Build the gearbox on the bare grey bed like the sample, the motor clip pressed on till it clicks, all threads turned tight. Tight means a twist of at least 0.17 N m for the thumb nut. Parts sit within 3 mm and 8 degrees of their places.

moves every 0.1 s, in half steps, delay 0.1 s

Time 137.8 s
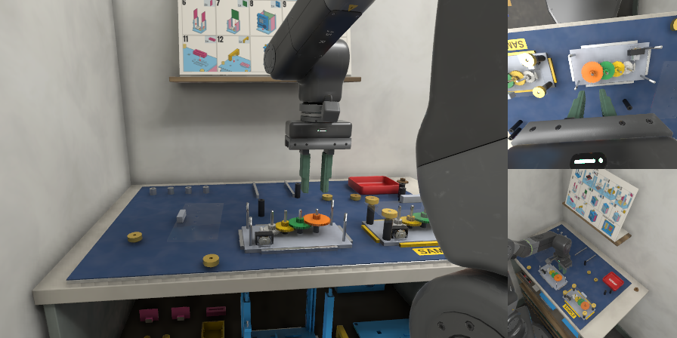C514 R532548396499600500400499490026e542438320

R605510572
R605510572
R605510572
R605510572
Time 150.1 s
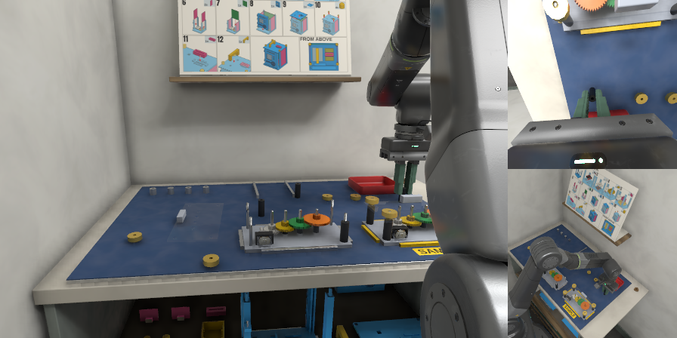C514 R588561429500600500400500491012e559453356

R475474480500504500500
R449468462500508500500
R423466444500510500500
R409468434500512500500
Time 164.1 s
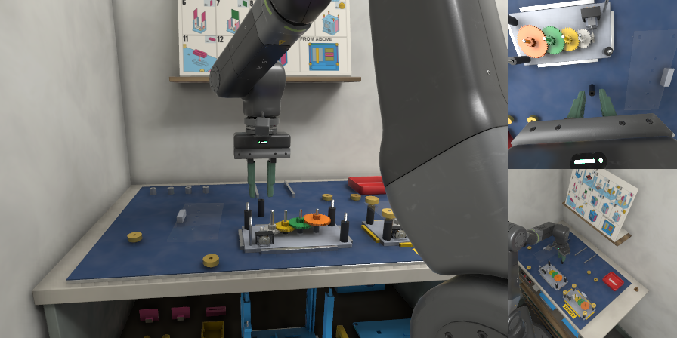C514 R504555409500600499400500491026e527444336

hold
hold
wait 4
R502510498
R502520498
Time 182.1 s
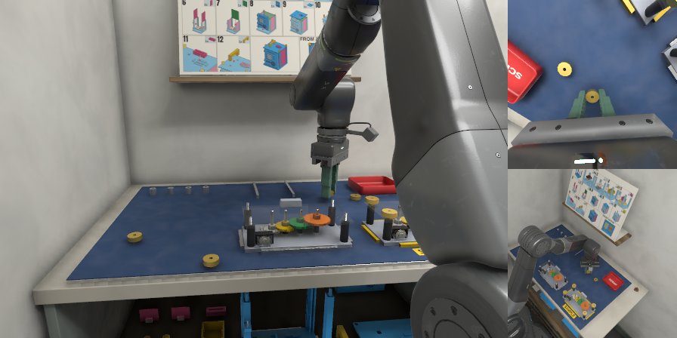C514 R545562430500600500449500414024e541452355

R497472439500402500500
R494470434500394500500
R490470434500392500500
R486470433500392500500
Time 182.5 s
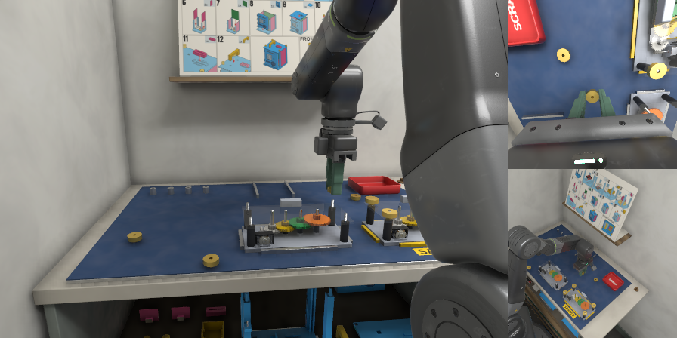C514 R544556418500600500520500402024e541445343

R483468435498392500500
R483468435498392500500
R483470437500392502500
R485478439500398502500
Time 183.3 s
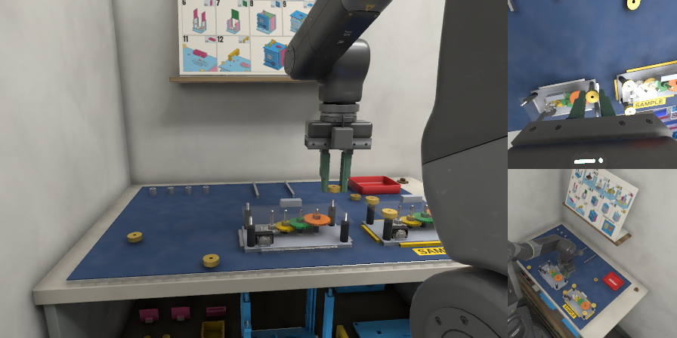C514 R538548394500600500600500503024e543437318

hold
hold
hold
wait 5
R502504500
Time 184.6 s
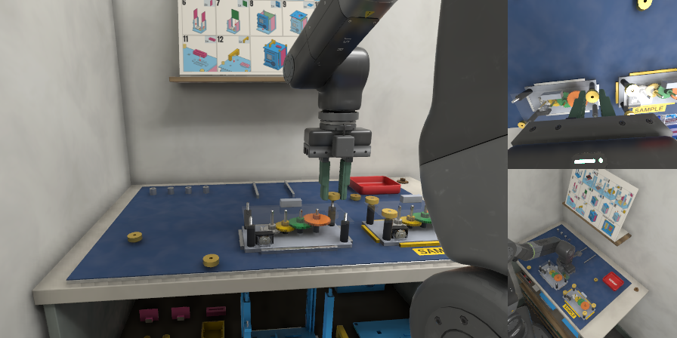C514 R538551394500600500600500508024e543437319

R500504498
hold
hold
R500502500
R500504500500508500500
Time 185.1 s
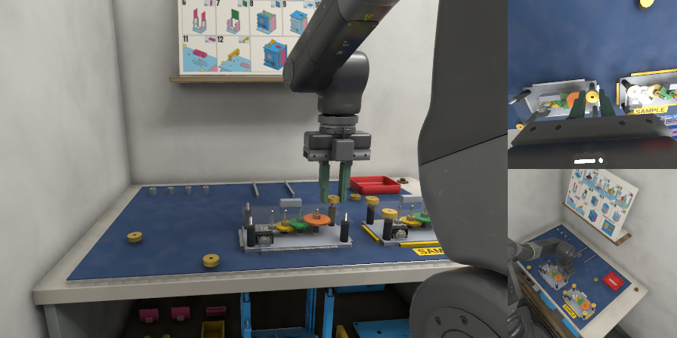C514 R538552394500600500600500508024e543438320

R502502498500548500500
R502500498500594500500
R502500498500616500500
R500500500500618500500
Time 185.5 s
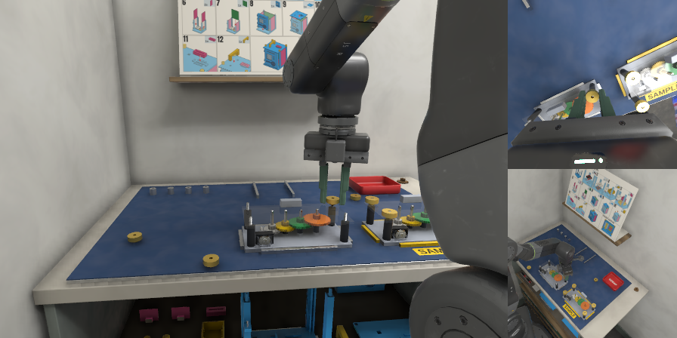C514 R538553394500600500593500462024e543438320

R500500500500618500500
R500500500500620500500
R500500500500620500500
R500500500500620500500
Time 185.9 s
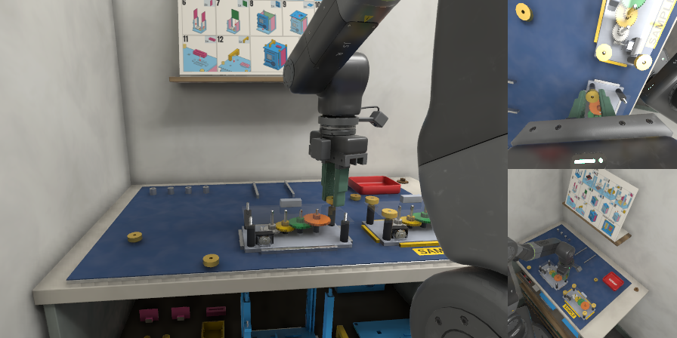C514 R538553393500600500529500404024e543438320

R500500500500620500500
R500500500500618500500
R500500500500618500500
R500500500500620500500
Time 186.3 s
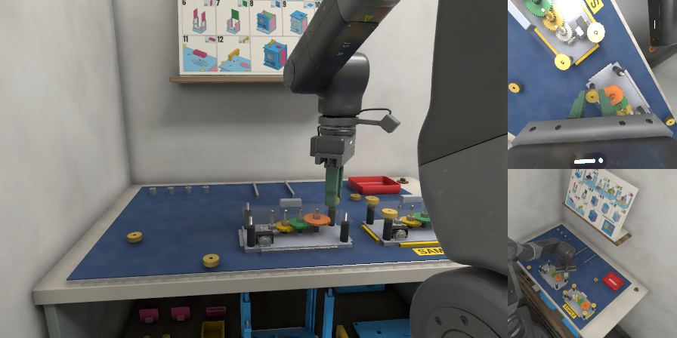C514 R538553393500600500445500416024e543438320

R500500502500620500500
R500500502500620500500
R502500502500620500500
R502500502500618500500
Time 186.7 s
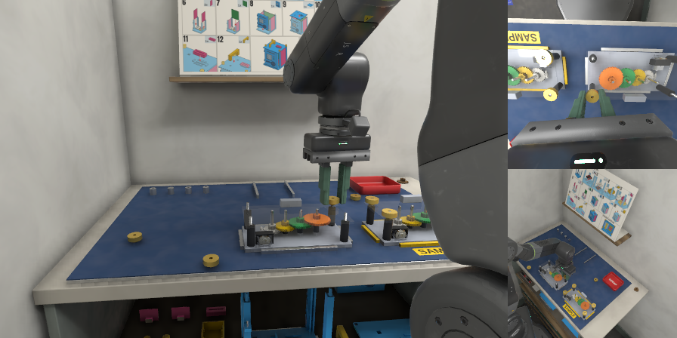C514 R538553393500600500400500490024e543438320

R502500502500618500500
R502500500502620500500
R502500500502620498500
R502500500500620500500
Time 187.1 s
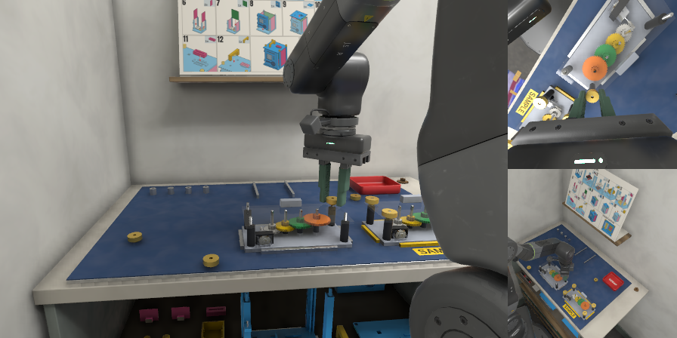C514 R538553393500600500429500571024e543438320

R502500500500620500500
R502500500500620500500
R502500500500618500500
R502500500500618500500
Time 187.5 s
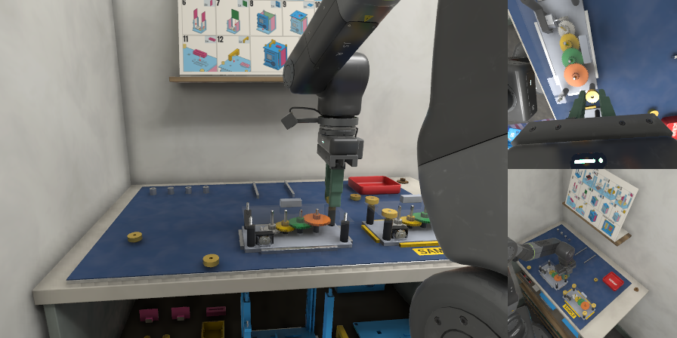C514 R538553393500600500511500599024e543438320

R502500500498620500500
R502500500498612500500
R502500500500570500500
R502500498500526500500
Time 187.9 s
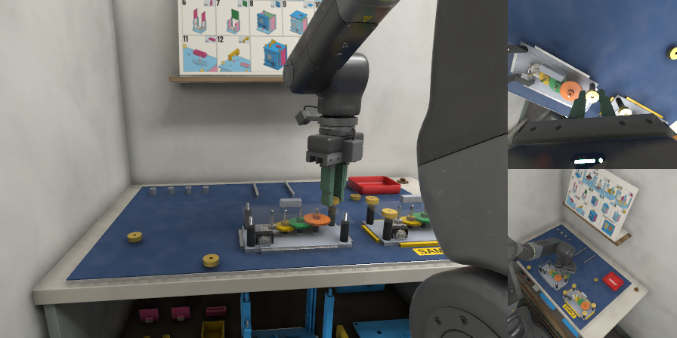C514 R538553394500600500580500560024e542438321

hold
hold
R502500498500500500510
R502500498500494500507
R502500498500454500500
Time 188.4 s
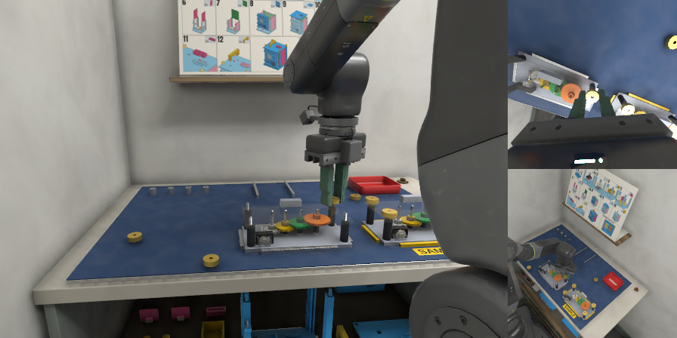C514 R538553394500600500583500556024e543438320

R502500498500410500500
R502500498500390500500
R500500500500386500500
R500500500500386500500
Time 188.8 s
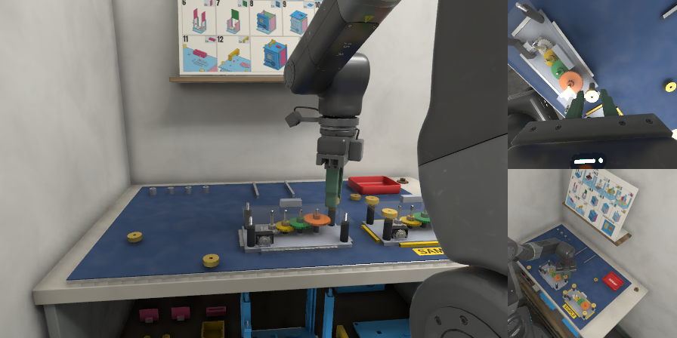C514 R538553393500600500533500595031e543438320

R500498500500386500500
R500498498500386500500
R500500498500384500500
R500500498500384500500
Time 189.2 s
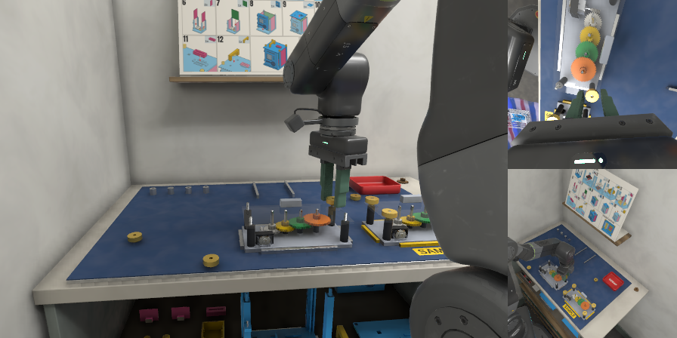C514 R538553394500600500450500587031e543438320

R500500500500386500500
R500498500500386500500
R502498498500386500500
R502500498500386502500
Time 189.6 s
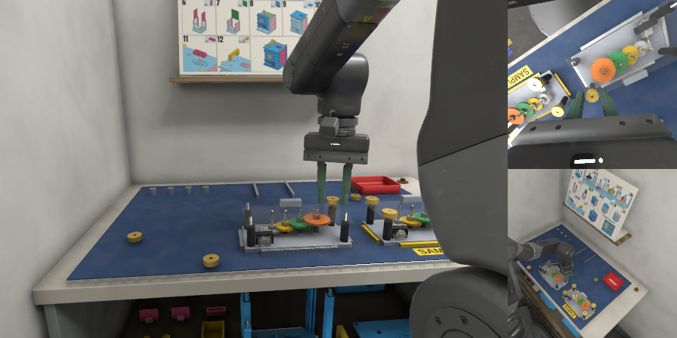C514 R538553394500600500402500520031e542438321

R500500498500386502500
R500500500500386500500
R500498500502386500500
R500500498500386500500
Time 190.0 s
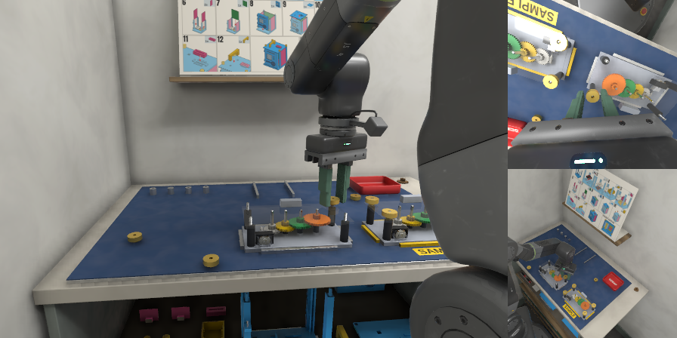C514 R538553394500600500420500439031e543438321

R500500498500386500500
R500500500500384500500
R502498500502384500500
R502498498502386500500
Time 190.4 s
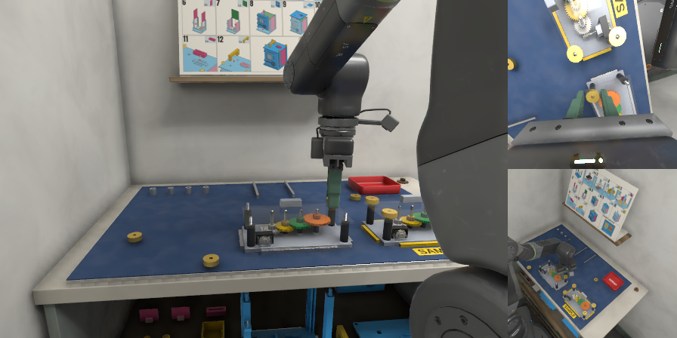C514 R538553394500600500494500400031e542438321

R500498498500386500500
R500500498500386500500
R500500500500394500484
R500500498500432500500
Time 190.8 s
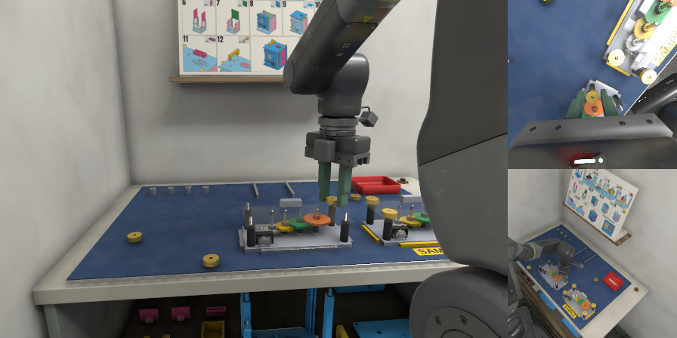C514 R538553393500600500570500429031e542438321

R500500498500480500500
R502498498500540500500
R502498500500588500500
R500498500500610500500
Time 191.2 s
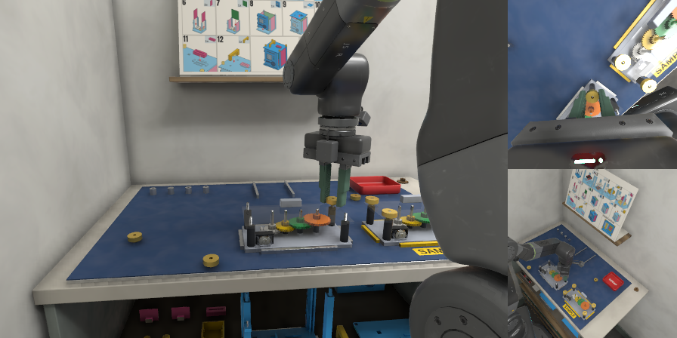C514 R538553393500600500569500427023e542438321

R500498500500614500500
R500498500500616500491
R500498500500616500500
R500498500500614500500
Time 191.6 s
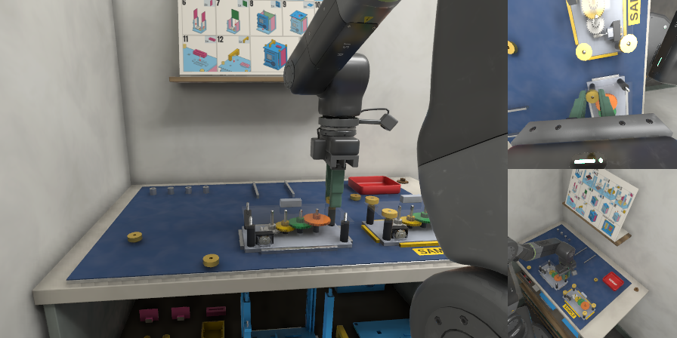C514 R538553393500600500491500400022e543438321

R500498500500614500500
R500498500500614500500
R500498500500614500500
R502498500500614500500
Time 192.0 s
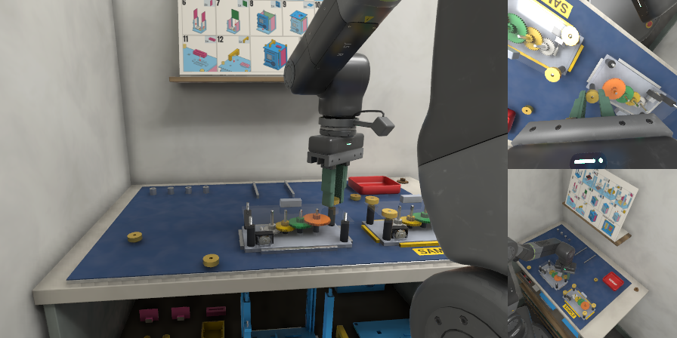C514 R538553393500600500419500441022e543438321

R502498500500614500500
R502498500500616500500
R502498500500616500500
R502498500500614500500
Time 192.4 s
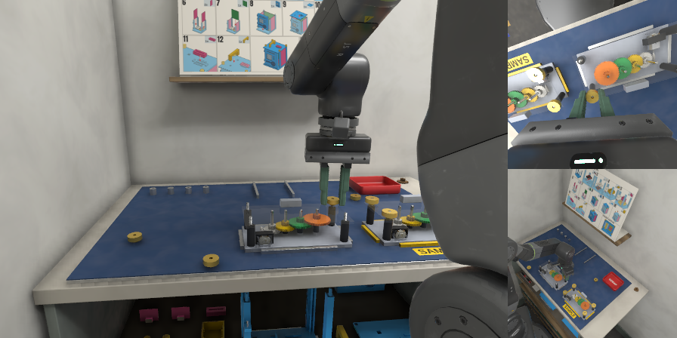C514 R538553393500600500402500522022e543438320

R502498500500614500500
R502498500500614500500
R502498500500614500500
R502498500500614500500
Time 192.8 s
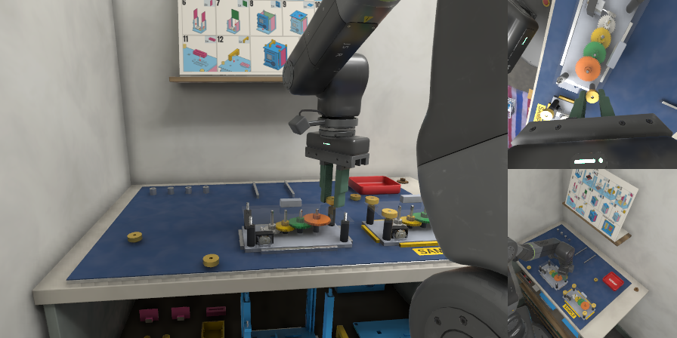C514 R538553393500600500452500588022e542438320

R502498500500616500500
R502498500500616500500
R504498499500614500500
R502498498500614500500
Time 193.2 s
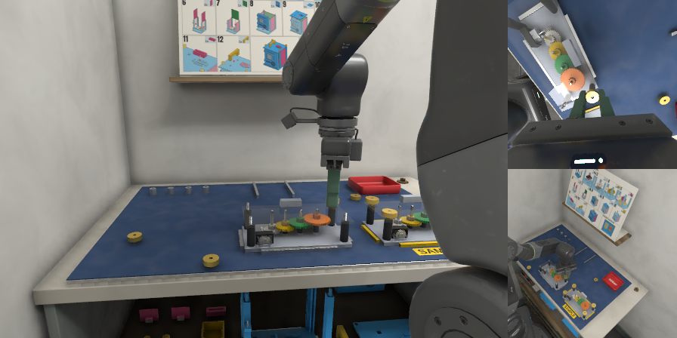C514 R538553394500600500534500594022e542438321

R502498498500606500500
R502498498500568500500
hold
hold
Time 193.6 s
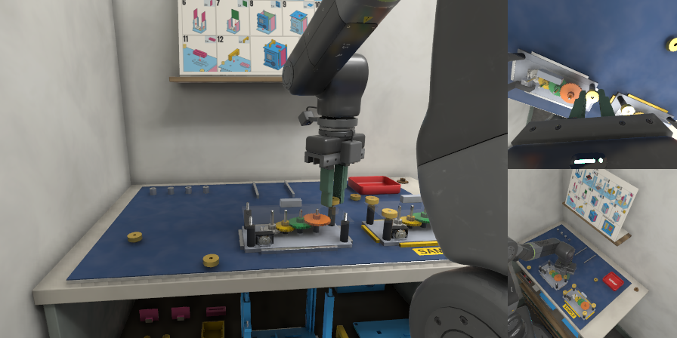C514 R538553394500600500582499557022e542438321

hold
R502498498500502500510
R502498498500496500508
R502498498500454500500
R502498498500410500500
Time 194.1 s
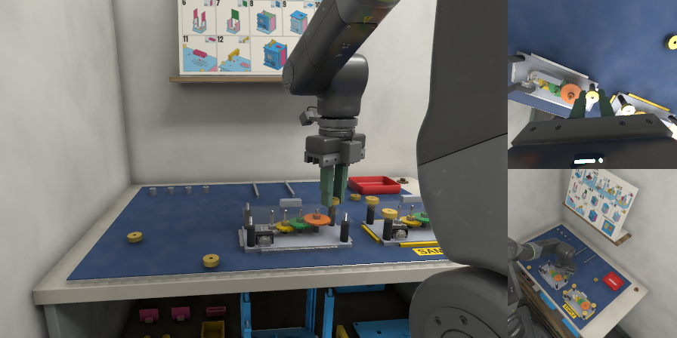C514 R538553394500600500582499557022e542438320

R502500498500390500500
R500500500498386500500
R500500500498386500500
R500500500500386500500
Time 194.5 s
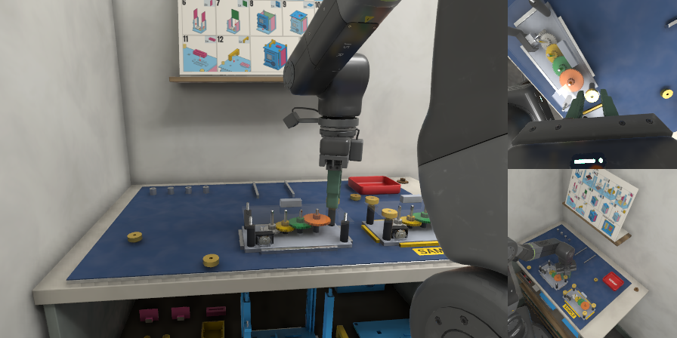C514 R538553394501600500522500597030e542438321

R500498498500386502500
R500498498500386502500
R502500498500388500500
R502500498500388500500
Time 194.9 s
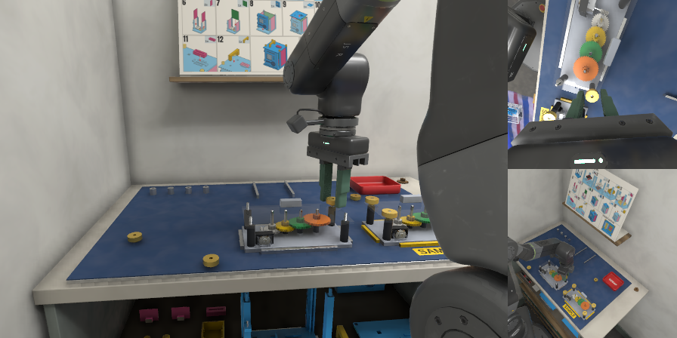C514 R538553394500600500442500581030e543438321

R500498498500386500500
R500498500500386500500
R500500500500386500500
R500500500500386500500
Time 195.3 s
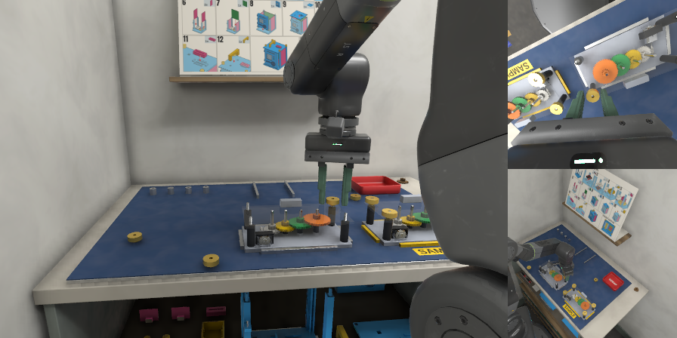C514 R538553394500600500401500511030e543438320

R500500498500386502500
R500498498500386502500
R500498498500386500500
R500500500502386500500
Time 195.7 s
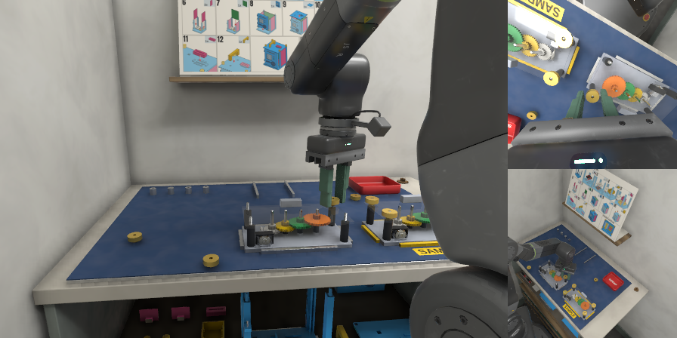C514 R538553393499600500426499433030e543438321

R500500500502386500500
R502500498500386500500
R502498498500386500500
R500498498500388500500
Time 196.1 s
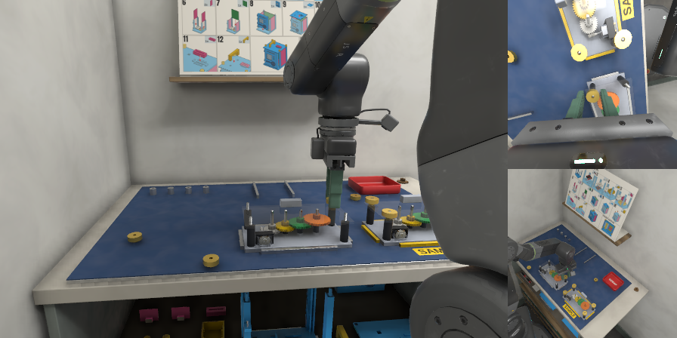C514 R538553393500600500502500400030e542438321

R500500498500388500500
R500500500500386500500
R502500500500386500500
R500498498502394502485
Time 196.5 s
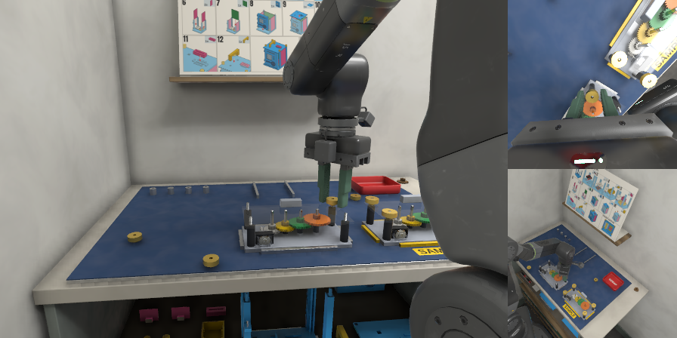C514 R538553393500600499576499435030e542438321

R500498498500432502500
R500498500500480500500
R500500500500540500500
R502500498500588500500
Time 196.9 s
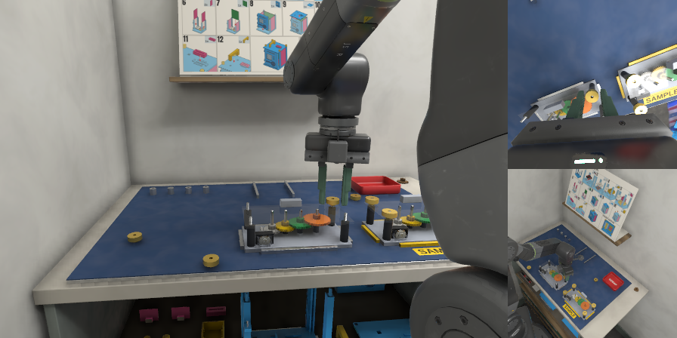C514 R538553394500600499598500479023e542438321

R502500498500610500500
R500500498500614500491
R500500498500614498500
R500500498500614498500
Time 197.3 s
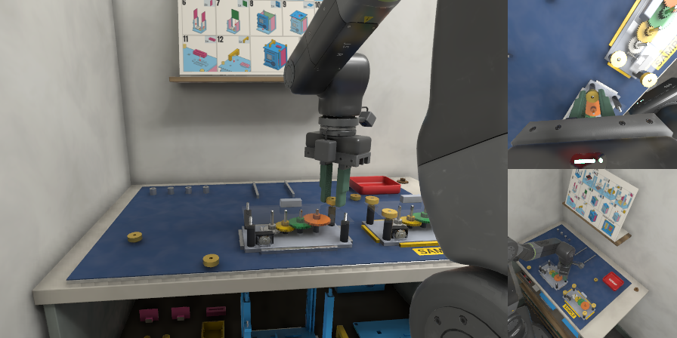C514 R538553394500600500559500419022e543438321

R500500500500614500500
R500500500500614500500
R500500500500614500500
R500500500500614500500
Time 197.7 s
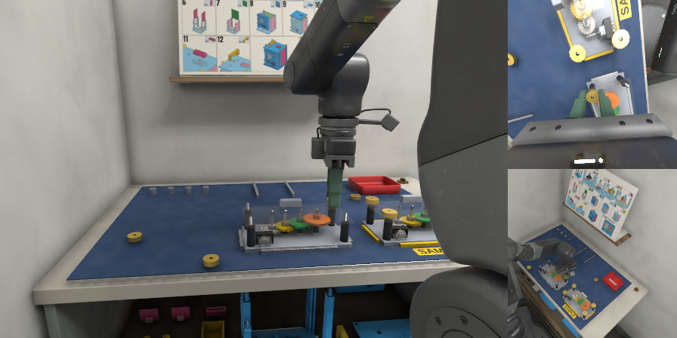C514 R538553393500600500478500402022e543438321

R500500500500614500500
R500500500500614500500
R500500500500614500500
R502500500500614500500
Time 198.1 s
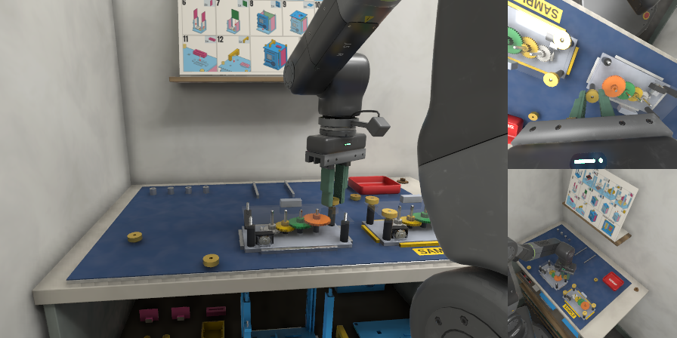C514 R538553393500600500412500452022e543438320

R502500500500614500500
R502500500500614500500
R502500500500614500500
R502500500500614500500
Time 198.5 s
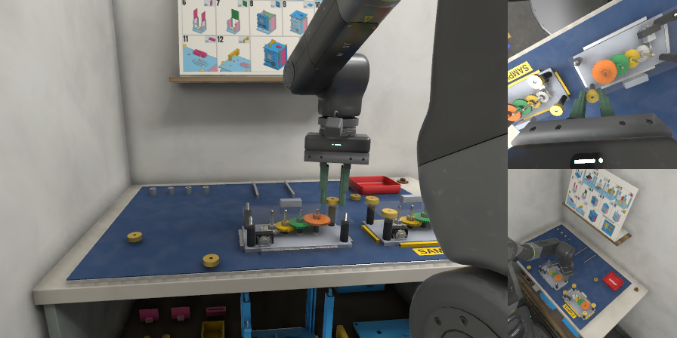C514 R538553393500600500406500533022e543438320

R502500500500614500500
R502500500500614500500
R502500500500614500500
R502500500500614500500
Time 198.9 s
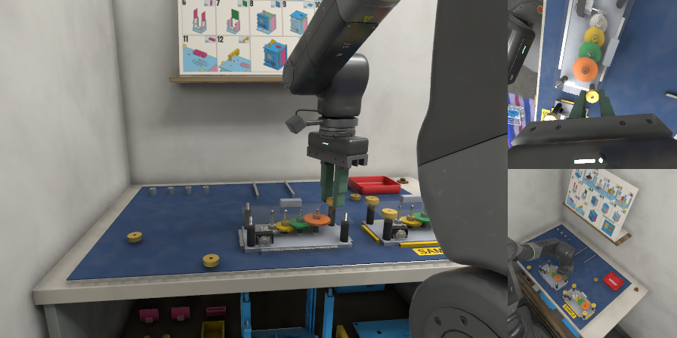C514 R538553393500600500463500593022e542438320

R504500501500612500500
R504500501500612500500
R502500498500614500500
R502500498500608500500
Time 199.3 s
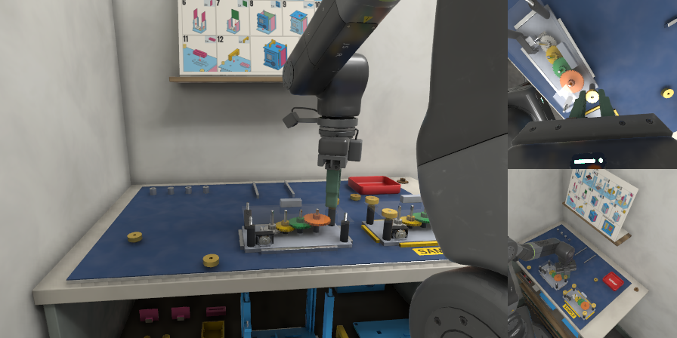C514 R538553394500600500544500590022e542438321

R502500498498568500500
hold
R502500498500504500500
hold
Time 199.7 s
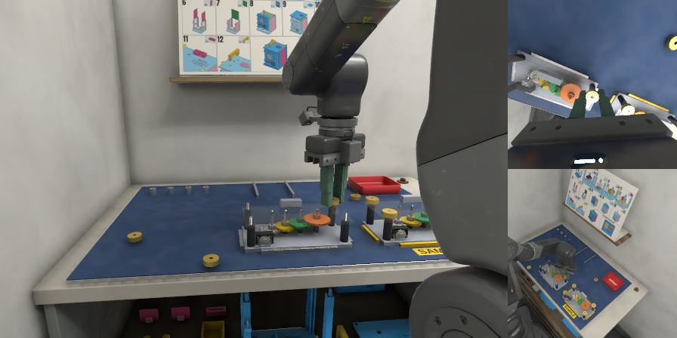C514 R538553394500600500582500557022e542438321

hold
R502500498500500500510
R502500498500494500508
R502500498500456500500
R502500498500412500500
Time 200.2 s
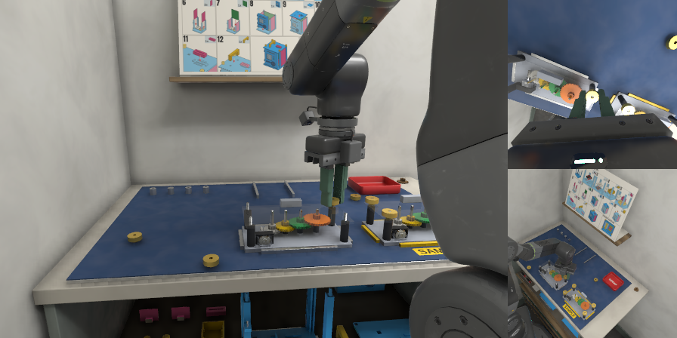C514 R538553394500600500582500557022e542438321

R502500498500388500500
R502500500500384500500
R500500500500386502500
R500498500500386502500
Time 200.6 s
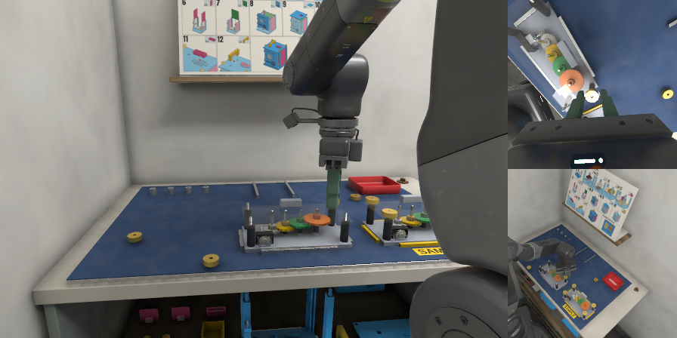C514 R538554394501600500522500597030e542438321

R500498498500386500500
R500500498500386500500
R500500498500386500500
R502500500500386500500
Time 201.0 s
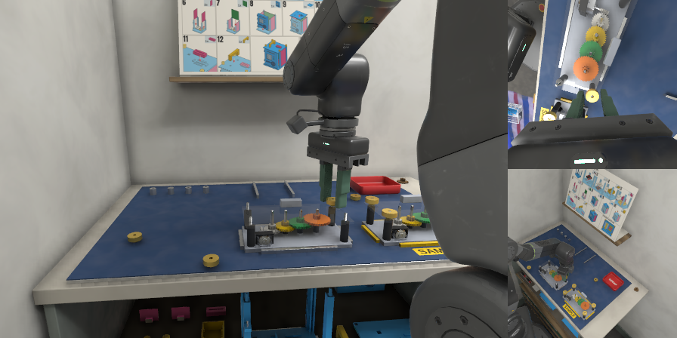C514 R538553393500600500442500581030e542438321

R500498498500386500500
R500498498500388500500
R500498498500388500500
R500500500500386502500
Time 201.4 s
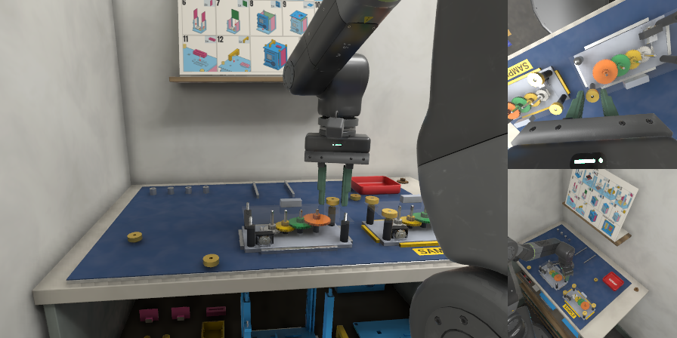C514 R538553393500600500401500511030e542438321

R500500500500386502500
R502500500500386500500
R502500498502386500500
R500500498502386500500
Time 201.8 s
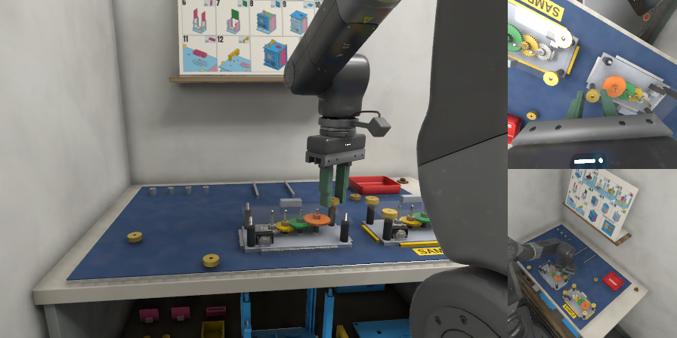C514 R538553394500600500426500433030e542438321

R500498498500386500500
R500498500500386500500
R500500500500386500500
R500500498500386500500
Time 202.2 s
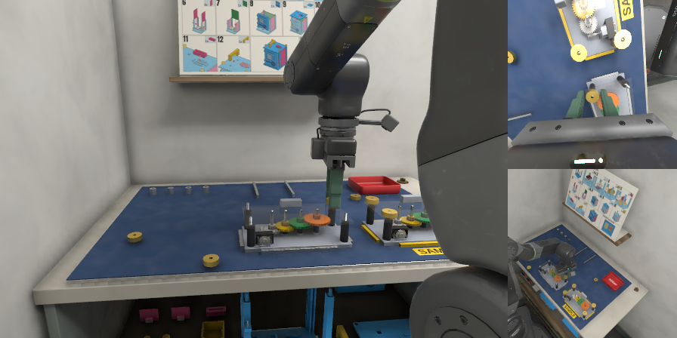C514 R538553394500600500502500400030e542438321

R500498498500386500500
R502498500502388500500
R502500500502388500500
R500500498500394500485
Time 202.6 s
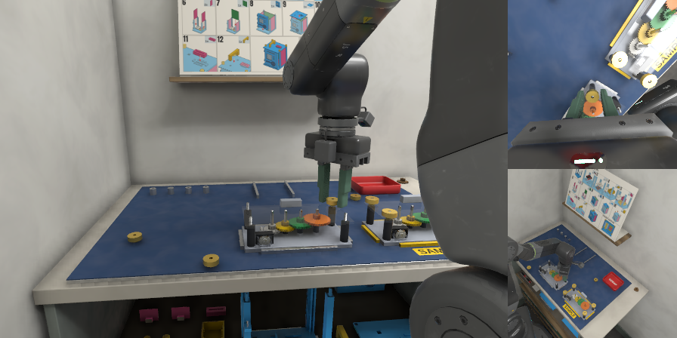C514 R538553394500600500576500435030e542438321

R500500498500430500500
R500498498500480500500
R500498498500542500500
R500500500500588500500
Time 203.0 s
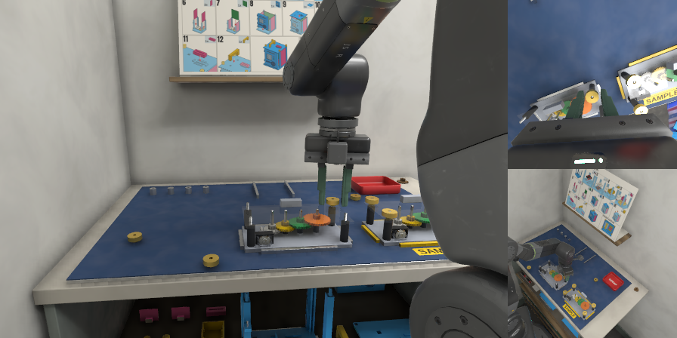C514 R538553393500600500598500479027e542438321

R502500500500610500500
R502500500500614500500
R500500500500614500500
R500500500500614500490
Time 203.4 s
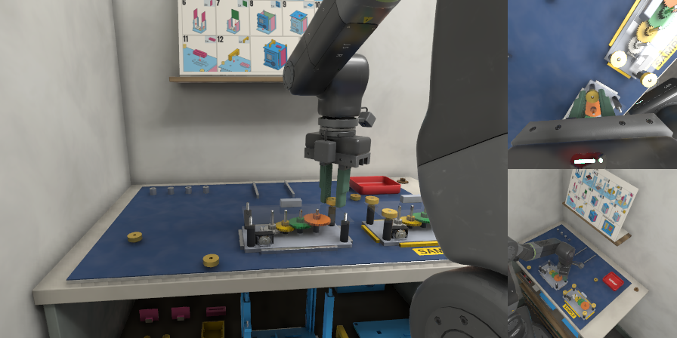C514 R538553393500600500559500419023e542438321

R500500500500614500500
R500500500500614500500
R500500500500614500500
R500500500500614500500
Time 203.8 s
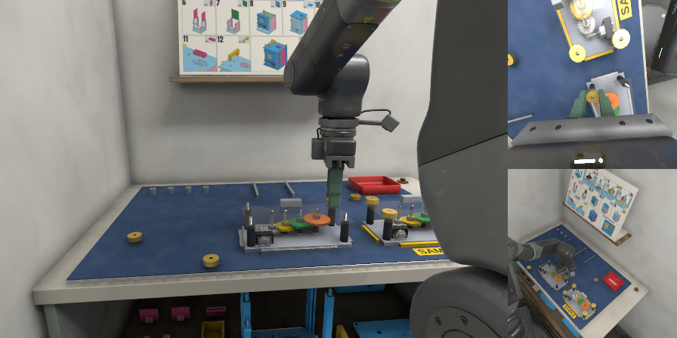C514 R538554393500600500478500402022e542438321

R500500500500614500500
R500500500500614500500
R500500500500614500500
R502500502500614500500
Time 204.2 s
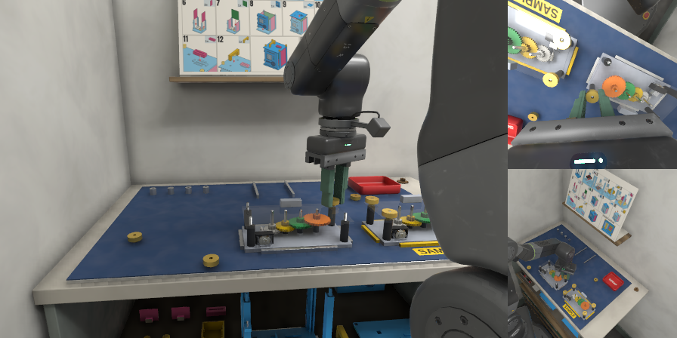C514 R538554393500600500412500452022e543438321

R502500502500614500500
R502500500500614500500
R502500500500614500500
R502500500500614500500
